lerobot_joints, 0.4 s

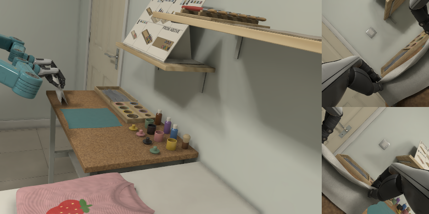R joints 76 34 -88 133 -5 -98 88, 516 -91 105, 57 0 -82, 82 1 57, 0, tips 14 37 126, 19 50 125, 5 48 126. L joints 80 36 -93 133 -3 -97 92, 516 101 106, 56 0 -83, -83 -1 -56, 0, tips 15 -36 125, 21 -50 125, 4 -50 126. Torso joints 239. Base. Camera 209 -1624 563, 49 81 -32, 87 -47 15
{"right_j1.pos": 76.1, "right_j2.pos": 34.3, "right_j3.pos": -88.5, "right_j4.pos": 132.5, "right_j5.pos": -5.2, "right_j6.pos": -97.8, "right_j7.pos": 87.8, "right_grip.pos": 0, "right_thumb_x.pos": 14.4, "right_thumb_y.pos": 36.6, "right_thumb_z.pos": 125.6, "right_index_x.pos": 19.1, "right_index_y.pos": 49.7, "right_index_z.pos": 125.3, "right_middle_x.pos": 5.0, "right_middle_y.pos": 48.3, "right_middle_z.pos": 126.1, "left_j1.pos": 80.4, "left_j2.pos": 36.2, "left_j3.pos": -92.6, "left_j4.pos": 133.5, "left_j5.pos": -3.2, "left_j6.pos": -97.4, "left_j7.pos": 92.0, "left_grip.pos": 0, "left_thumb_x.pos": 15.1, "left_thumb_y.pos": -35.7, "left_thumb_z.pos": 125.1, "left_index_x.pos": 21.3, "left_index_y.pos": -49.5, "left_index_z.pos": 125.4, "left_middle_x.pos": 3.7, "left_middle_y.pos": -50.4, "left_middle_z.pos": 125.8, "t1.pos": 239.2, "forward.pos": 0.0, "left.pos": 0.0, "turn_left.pos": 0.0}

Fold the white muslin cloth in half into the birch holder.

{"right_j1.pos": 81.7, "right_j2.pos": 33.9, "right_j3.pos": -82.7, "right_j4.pos": 129.3, "right_j5.pos": 7.1, "right_j6.pos": -95.7, "right_j7.pos": 84.4, "right_grip.pos": 0, "right_thumb_x.pos": 17.3, "right_thumb_y.pos": 57.6, "right_thumb_z.pos": 117.6, "right_index_x.pos": 19.9, "right_index_y.pos": 38.2, "right_index_z.pos": 121.0, "right_middle_x.pos": 4.6, "right_middle_y.pos": 41.7, "right_middle_z.pos": 122.4, "left_j1.pos": 86.2, "left_j2.pos": 36.3, "left_j3.pos": -87.0, "left_j4.pos": 130.4, "left_j5.pos": 9.3, "left_j6.pos": -94.2, "left_j7.pos": 88.5, "left_grip.pos": 0, "left_thumb_x.pos": 17.3, "left_thumb_y.pos": -56.1, "left_thumb_z.pos": 118.0, "left_index_x.pos": 19.6, "left_index_y.pos": -36.8, "left_index_z.pos": 120.5, "left_middle_x.pos": 4.8, "left_middle_y.pos": -44.5, "left_middle_z.pos": 122.3, "t1.pos": 238.5, "forward.pos": 0.0, "left.pos": 0.0, "turn_left.pos": 0.0}
